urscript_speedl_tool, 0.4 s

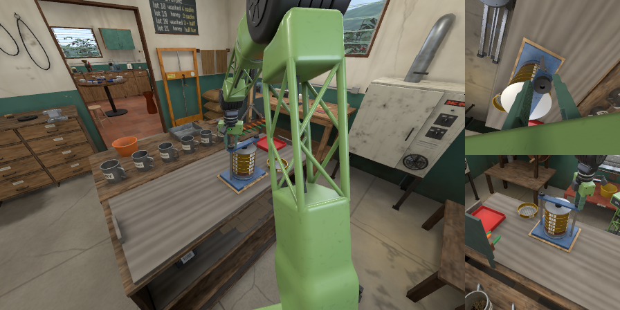R -8 427 722, 0 100 0, -99 0 15, 37. Base. Head -10 33. Camera 681, 0 54 84, 100 0 0

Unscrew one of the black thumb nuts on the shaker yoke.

speedl(in_tool([-0.001, 0.001, 0.000, 0.00, -0.01, 1.51]), a=5)
rq_move(165)
set_base([0.000, 0.000, 0.000])
set_head([0.00, 0.00])
